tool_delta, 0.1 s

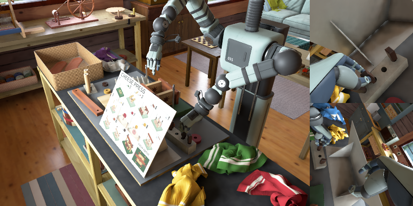R 3 507 1036, 0 100 0, -36 0 -93, 23, tips 13 15 104, 13 64 105, 6 37 62, -8 34 56. L 125 709 861, -11 98 17, 85 0 53, 2, tips 13 -29 104, 13 -50 105, 5 -38 52, -8 -36 48. Base. Camera 1633, 0 55 84, 100 0 0

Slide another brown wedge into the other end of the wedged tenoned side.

R500499500500500500499t500500500i500500500m500500500r500500500 L509500467500500500498t502485494i503514495m500500500r500501501 B500500500
